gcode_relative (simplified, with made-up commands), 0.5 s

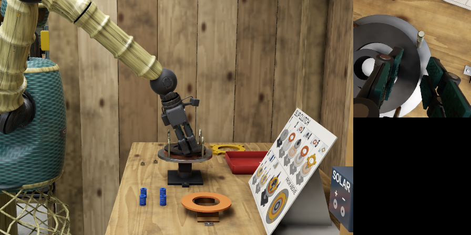R 726 -230 139, 34 20 -92, 19 -97 -14, 38. Base. Camera 881 -1688 512, -13 97 -19, 99 14 1

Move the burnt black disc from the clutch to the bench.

G91 G1 X0.2 Y-0.3 Z-6.6 A0.0 B0.1 C0.1 S0.0
